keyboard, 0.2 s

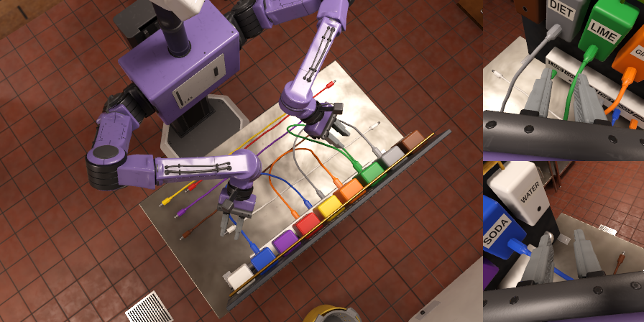R -37 1044 21, -20 58 -79, -97 0 24, 29. L 290 1044 292, 72 58 -38, -46 0 -89, 31. Base. Camera 1345, -1 98 21, 100 1 0

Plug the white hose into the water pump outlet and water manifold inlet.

R> a6 f1 w4 e8 L> d37 w34 q8
